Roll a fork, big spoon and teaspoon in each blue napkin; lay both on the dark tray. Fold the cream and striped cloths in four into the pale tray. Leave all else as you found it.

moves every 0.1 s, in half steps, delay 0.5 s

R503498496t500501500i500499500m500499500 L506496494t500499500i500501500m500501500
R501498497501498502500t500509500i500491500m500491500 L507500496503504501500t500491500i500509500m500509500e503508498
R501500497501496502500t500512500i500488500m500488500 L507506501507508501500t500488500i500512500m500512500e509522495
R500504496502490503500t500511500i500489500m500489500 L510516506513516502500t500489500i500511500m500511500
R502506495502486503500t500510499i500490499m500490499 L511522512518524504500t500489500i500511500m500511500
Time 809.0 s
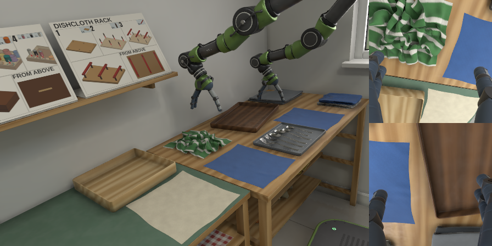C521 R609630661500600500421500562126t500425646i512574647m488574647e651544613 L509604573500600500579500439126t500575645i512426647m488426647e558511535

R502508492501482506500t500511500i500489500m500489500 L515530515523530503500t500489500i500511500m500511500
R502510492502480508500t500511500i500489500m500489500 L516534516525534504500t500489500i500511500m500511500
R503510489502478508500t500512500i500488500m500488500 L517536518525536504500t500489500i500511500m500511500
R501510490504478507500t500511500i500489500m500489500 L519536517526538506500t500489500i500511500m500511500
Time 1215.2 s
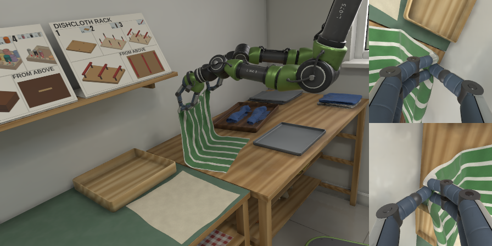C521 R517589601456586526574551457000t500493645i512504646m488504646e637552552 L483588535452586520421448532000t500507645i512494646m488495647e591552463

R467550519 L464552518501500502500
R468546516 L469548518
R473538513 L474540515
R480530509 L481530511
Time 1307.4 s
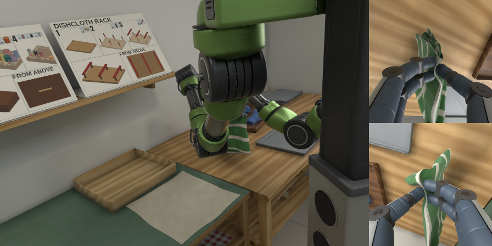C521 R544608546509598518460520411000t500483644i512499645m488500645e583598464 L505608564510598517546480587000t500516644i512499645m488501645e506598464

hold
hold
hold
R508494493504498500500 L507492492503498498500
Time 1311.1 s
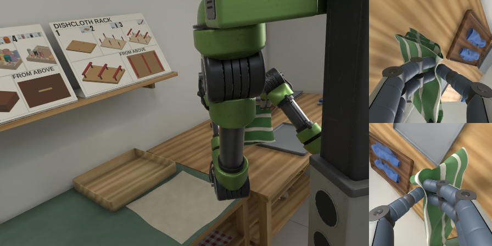C521 R567598537506583556491556418000t500483644i512499645m488500645e605618441 L525598541513583554519444581000t500516644i512499645m488501645e517618432

B502498576
B502497579
B502497579
B502498576
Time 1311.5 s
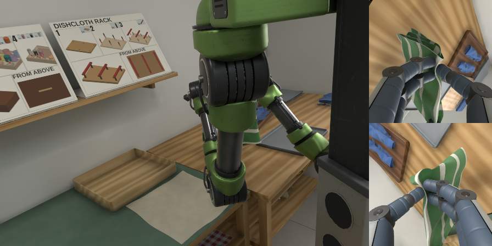C521 R549598535499583556501556417000t500483644i512499645m488500645e600618444 L507598534506583556509444582000t500516644i512499645m488501645e513618426

B502498570
B502498561
B501498550
B501499538
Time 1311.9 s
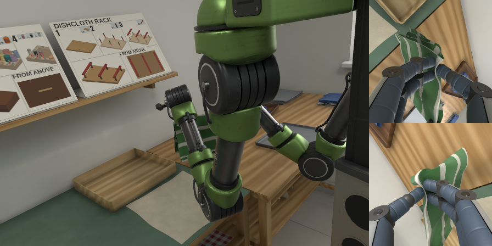C521 R519598527487583555519556420000t500483644i512499645m488500645e588618449 L477598517494583556491444582000t500516644i512499645m488501645e507618413

B501500524
hold
hold
hold
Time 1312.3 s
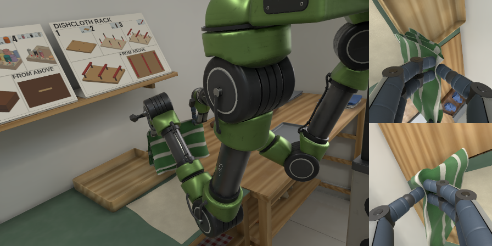C521 R494598514477583551534556425000t500483644i512499645m488500645e576618451 L455598496484583554475444579000t500516644i512499645m488501645e504618400

hold
hold
hold
hold
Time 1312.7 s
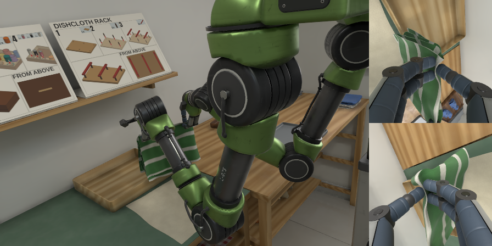C521 R487598509474583550538556427000t500483644i512499645m488500645e571618451 L449598489481583553471444577000t500516644i512499645m488501645e503619394

hold
hold
hold
hold
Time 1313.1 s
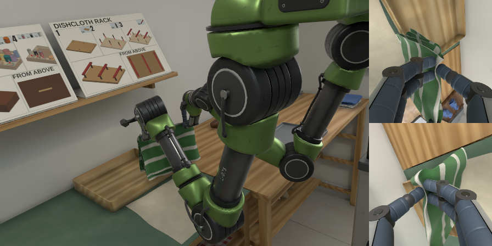C521 R487598510474583550538556427000t500483644i512499645m488500645e571618451 L449598490481583553471444578000t500516644i512499645m488501645e503618394

hold
hold
hold
hold
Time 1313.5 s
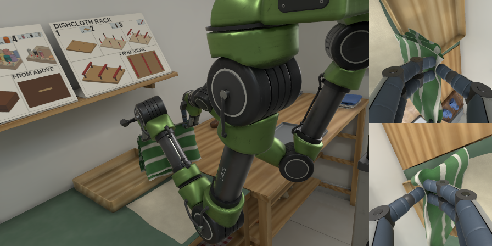C521 R487598510474583550538556427000t500483644i512499645m488500645e571618451 L449598490481583553471444578000t500516644i512499645m488501645e503618394

hold
hold
hold
hold
